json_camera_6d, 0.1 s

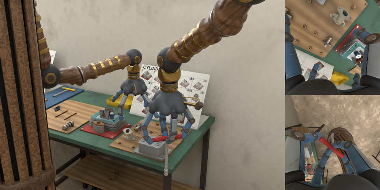R 87 149 1180, 0 93 36, -96 10 -26, 103, tips 0 -61 178, 14 0 178, 0 61 178, -13 0 178. L -44 79 1714, 0 92 40, -64 31 -71, 170, tips 0 95 179, 146 0 157, 0 -94 179, -145 0 158. Base. Camera 807, 0 -93 -36
{"right": {"position": [0.087, 0.149, 1.180], "rotation": [0.278, 0.349, -0.895, -0.960, 0.099, -0.260], "gripper": 0.103, "thumb": [0.000, -0.061, 0.178], "index": [0.014, 0.000, 0.178], "middle": [0.000, 0.061, 0.178], "ring": [-0.013, 0.000, 0.178]}, "left": {"position": [-0.044, 0.079, 1.714], "rotation": [0.772, 0.259, -0.581, -0.636, 0.309, -0.707], "gripper": 0.170, "thumb": [0.000, 0.095, 0.179], "index": [0.146, 0.000, 0.157], "middle": [0.000, -0.094, 0.179], "ring": [-0.145, 0.000, 0.158]}, "base": [0.000, 0.000, 0.000]}

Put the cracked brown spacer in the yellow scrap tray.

{"right": {"position": [0.087, 0.149, 1.180], "rotation": [0.278, 0.349, -0.895, -0.960, 0.099, -0.260], "gripper": 0.088, "thumb": [0.001, -0.031, 0.169], "index": [-0.020, 0.000, 0.152], "middle": [0.001, 0.020, 0.164], "ring": [0.020, 0.000, 0.154]}, "left": {"position": [-0.070, 0.078, 1.711], "rotation": [0.640, 0.346, -0.686, -0.768, 0.282, -0.575], "gripper": 0.155, "thumb": [0.000, 0.090, 0.179], "index": [0.146, 0.000, 0.157], "middle": [0.000, -0.082, 0.179], "ring": [-0.146, 0.000, 0.158]}, "base": [0.000, 0.000, 0.000]}
